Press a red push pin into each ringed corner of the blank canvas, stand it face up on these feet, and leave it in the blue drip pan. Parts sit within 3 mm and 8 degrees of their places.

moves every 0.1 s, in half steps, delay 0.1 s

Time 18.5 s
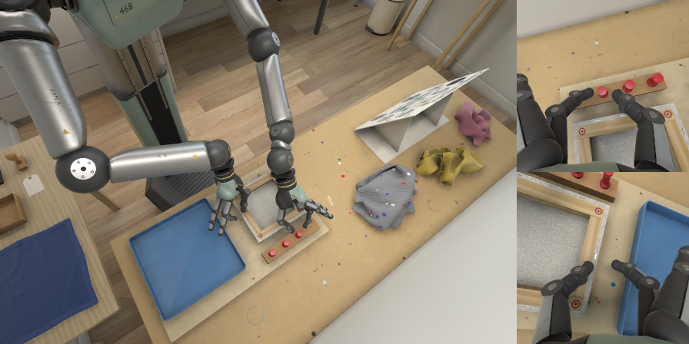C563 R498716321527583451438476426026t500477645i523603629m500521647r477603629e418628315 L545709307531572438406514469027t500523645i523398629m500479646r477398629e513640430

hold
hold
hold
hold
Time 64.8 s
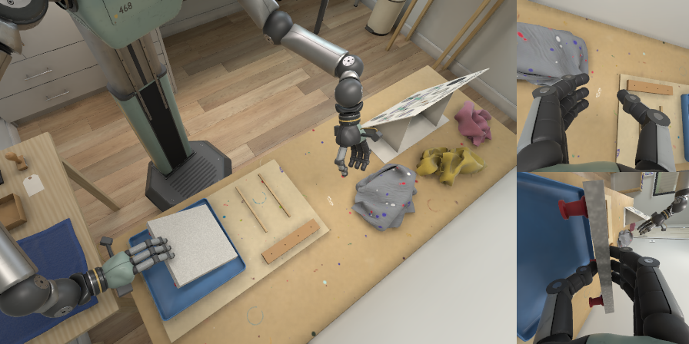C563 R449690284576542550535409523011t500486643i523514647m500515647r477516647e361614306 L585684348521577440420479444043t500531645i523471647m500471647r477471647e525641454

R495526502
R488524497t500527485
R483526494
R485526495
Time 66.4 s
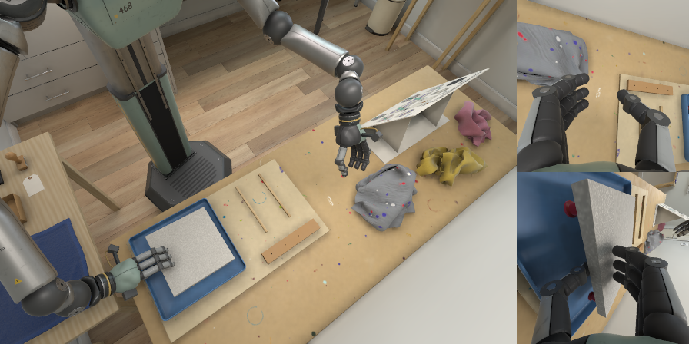C563 R444712280566561543551421533029t500477644i523523647m500524646r477523646e369618305 L585684348521577440420479444043t500531645i523471647m500471647r477471647e525641454

R504512506490500513500t500492500
R506512507490500513500t500490500i500506500m500506500r500506500
R506510507492500512500i500504500m500504500r500504500
R506508507493500510500t500492500i500506500m500506500r500506500
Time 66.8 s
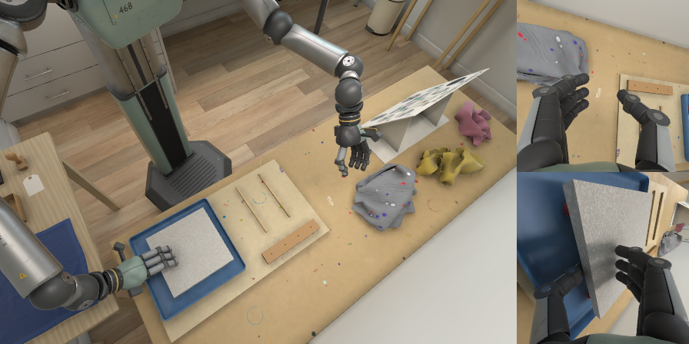C563 R445716281559571539559429539043t500467644i523527647m500528647r477528647e368617305 L585684348521577440420479444043t500531645i523471647m500471647r477471647e525641454

R504504506494500508500t500493500i500505500m500505500r500505500
Rt500498501i500504500
Rt500503501
hold
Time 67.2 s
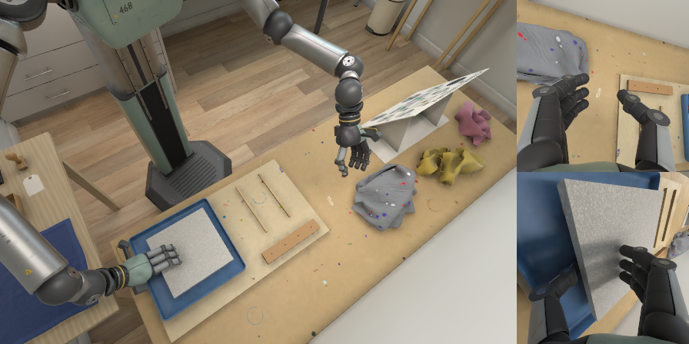C563 R446717281555575536563434541057t500459644i523533647m500533647r477533647e368617305 L585684348521577440420479444043t500531645i523471647m500471647r477471647e525641454

hold
Rt500502500
hold
R496498500t500498500i500504500m500504500r500504500
R486496496498500504500
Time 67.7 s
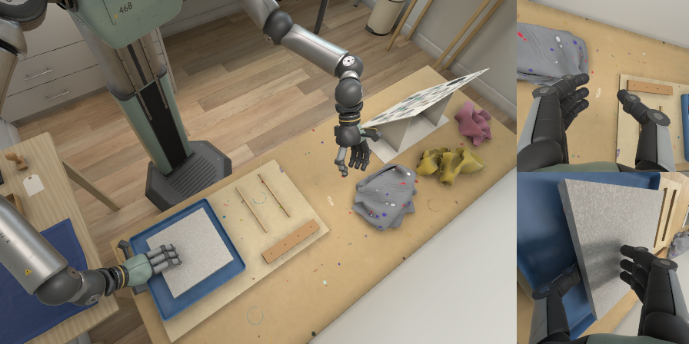C563 R446717281555575536563434541053t500463645i523534647m500534647r477534647e368617305 L585684348521577440420479444043t500531645i523471647m500471647r477471647e525641454

R482492492496500505500t500497500
R480484491495500506500
R479470493
R482448492
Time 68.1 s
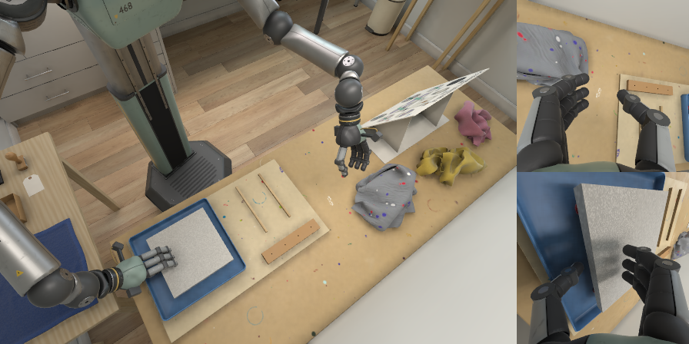C563 R442715279552578534565438543059t500461645i523537647m500537646r477538646e366615305 L585684348521577440420479444043t500531645i523471647m500471647r477471647e525641454

R482432492499500502500
R480424491
R478420490
R478418490
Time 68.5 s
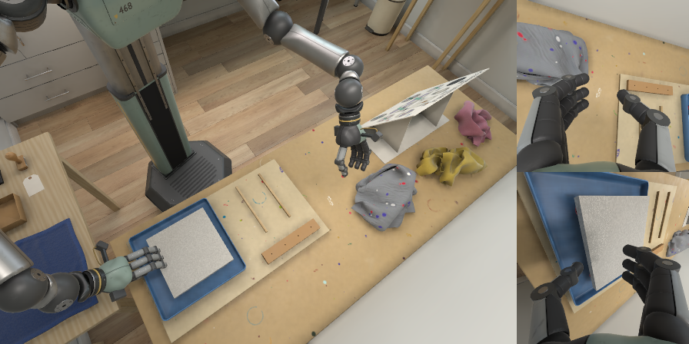C563 R437701276552579533566439543059t500461645i523538647m500538646r477538646e359607304 L585684348521577440420479444043t500531645i523471647m500471647r477471647e525641454

R480428491
R485448493
R492466498
hold
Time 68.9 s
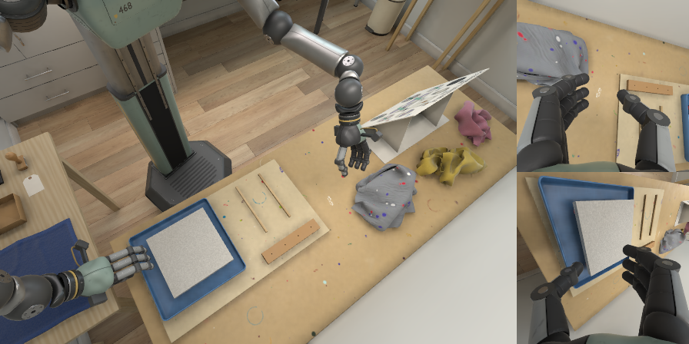C563 R433687273552579533566439543059t500461645i523538647m500538646r477538646e353599304 L585684349521577440420479444043t500531645i523471647m500471647r477471647e525641454

R501496503
hold
hold
hold
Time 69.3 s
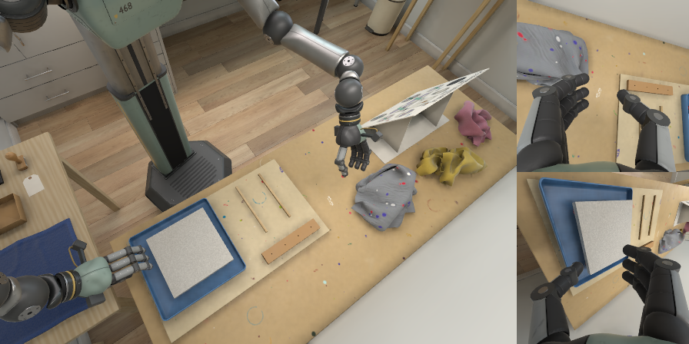C563 R433687273552579534566438543059t500461645i523538647m500538646r477538646e353598304 L585684348521577440420479444043t500531645i523471647m500471647r477471647e525641454

hold
hold
hold
hold
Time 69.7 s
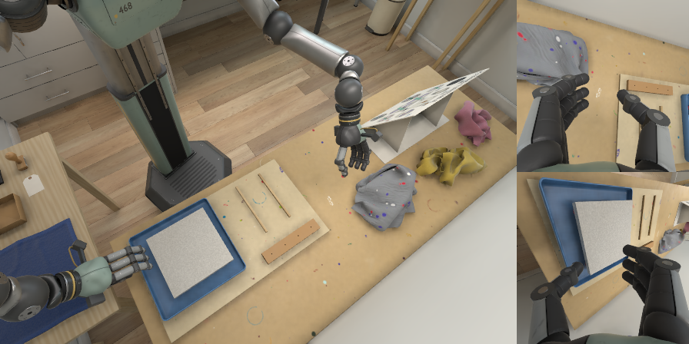C563 R433687273552579534566438543059t500461645i523538647m500538646r477538646e353598304 L585684348521577440420479444043t500531645i523471647m500471647r477471647e525641454

hold
hold
hold
hold
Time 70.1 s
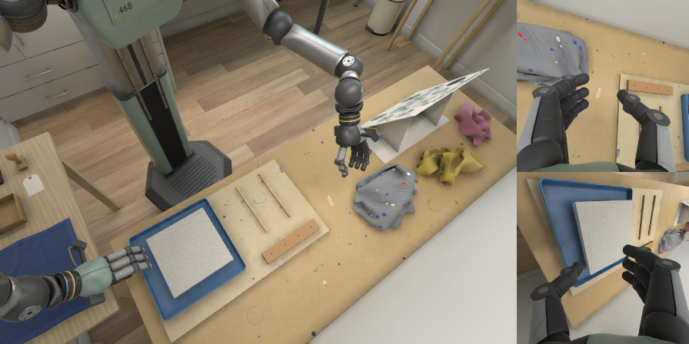C563 R433687273552579534566438543059t500461645i523538647m500538646r477538646e353598304 L585684348521577440420479444043t500531645i523471647m500471647r477471647e525641454

done
